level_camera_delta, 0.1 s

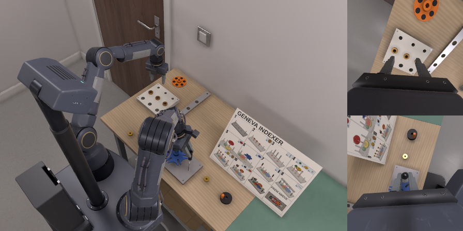R 74 1114 663, 36 91 -18, -44 0 -90, 17. L -82 1151 1142, 1 100 0, 92 0 -39, 58. Base. Camera 1292, 0 79 61, 100 0 0

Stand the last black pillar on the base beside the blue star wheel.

R500502500500500500483 L500500500 B500500500
